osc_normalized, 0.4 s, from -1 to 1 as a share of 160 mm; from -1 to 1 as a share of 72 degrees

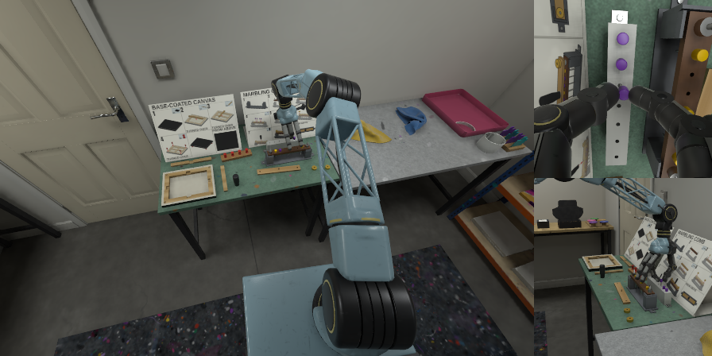R 934 -60 102, -7 -18 -98, -99 -9 9, 8, tips 0 -16 176, 30 101 173, 0 16 178, -30 101 173. Camera 14 193 954, 60 -8 -80, -14 -99 0

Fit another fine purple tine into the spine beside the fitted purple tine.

[-0.125, 0.090, 0.285, 0.001, 0.004, 0.007, 1.00, 0.000, -0.012, 0.005, 0.000, 0.044, -0.028, 0.000, 0.025, 0.008, 0.000, 0.047, -0.027]
